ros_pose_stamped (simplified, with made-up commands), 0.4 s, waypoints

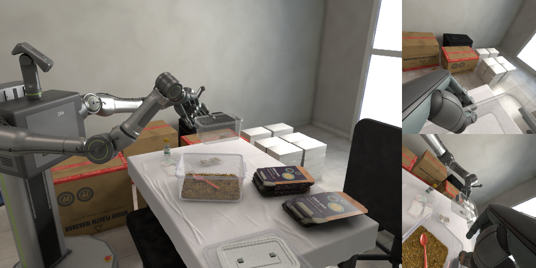R 708 190 378, 27 28 -92, -32 93 19, 16, tips 18 32 148, 18 80 149, 7 52 88, -12 48 78, -25 46 71. L 590 766 210, 68 24 -69, 53 -82 24, 0, tips 18 -43 148, 26 -60 149, 5 -61 148, -15 -59 145, -33 -60 130. Camera 1218 -909 785, -36 86 -36, 92 39 -1
right_pose: {position: {x: 0.7084, y: 0.1902, z: 0.3785}, orientation: {x: -0.143, y: 0.970, z: 0.123, w: 0.155}}
right_gripper: {position: 0.0160}
right_thumb: {thumb_x: 0.0179, thumb_y: 0.0320, thumb_z: 0.1479}
right_index: {index_x: 0.0182, index_y: 0.0796, index_z: 0.1493}
right_middle: {middle_x: 0.0074, middle_y: 0.0520, middle_z: 0.0883}
right_ring: {ring_x: -0.0119, ring_y: 0.0480, ring_z: 0.0782}
right_little: {little_x: -0.0251, little_y: 0.0463, little_z: 0.0705}
left_pose: {position: {x: 0.5902, y: 0.7659, z: 0.2105}, orientation: {x: -0.868, y: -0.304, z: -0.393, w: 0.001}}
left_gripper: {position: 0.0000}
left_thumb: {thumb_x: 0.0176, thumb_y: -0.0432, thumb_z: 0.1478}
left_index: {index_x: 0.0259, index_y: -0.0597, index_z: 0.1494}
left_middle: {middle_x: 0.0049, middle_y: -0.0608, middle_z: 0.1476}
left_ring: {ring_x: -0.0153, ring_y: -0.0591, ring_z: 0.1447}
left_little: {little_x: -0.0330, little_y: -0.0601, little_z: 0.1301}

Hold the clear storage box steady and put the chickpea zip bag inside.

right_pose: {position: {x: 0.7087, y: 0.1902, z: 0.3781}, orientation: {x: -0.143, y: 0.969, z: 0.125, w: 0.155}}
right_gripper: {position: 0.0161}
right_thumb: {thumb_x: 0.0174, thumb_y: 0.0312, thumb_z: 0.1480}
right_index: {index_x: 0.0176, index_y: 0.0804, index_z: 0.1495}
right_middle: {middle_x: 0.0078, middle_y: 0.0518, middle_z: 0.0884}
right_ring: {ring_x: -0.0120, ring_y: 0.0481, ring_z: 0.0781}
right_little: {little_x: -0.0247, little_y: 0.0463, little_z: 0.0705}
left_pose: {position: {x: 0.5510, y: 0.8184, z: 0.1344}, orientation: {x: -0.814, y: -0.429, z: -0.387, w: 0.059}}
left_thumb: {thumb_x: 0.0188, thumb_y: -0.0635, thumb_z: 0.1407}
left_index: {index_x: 0.0239, index_y: -0.0491, index_z: 0.1454}
left_middle: {middle_x: 0.0050, middle_y: -0.0586, middle_z: 0.1463}
left_ring: {ring_x: -0.0144, ring_y: -0.0560, ring_z: 0.1432}
left_little: {little_x: -0.0330, little_y: -0.0606, little_z: 0.1301}
